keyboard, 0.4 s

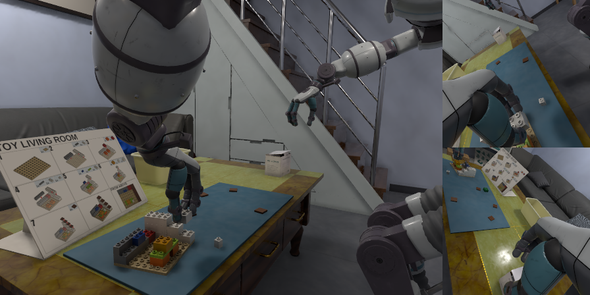R 378 93 1341, 0 100 0, -98 0 -20, 50, tips 22 23 153, 30 93 155, 6 93 154. L -85 249 629, 1 100 3, -38 3 -92, 27, tips 22 -34 153, 33 -82 154, 9 -81 155. Camera 369, 0 16 99, 100 -1 0

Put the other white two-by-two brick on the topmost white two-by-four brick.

R> x1 L> a63 r3 w61 q4 x15
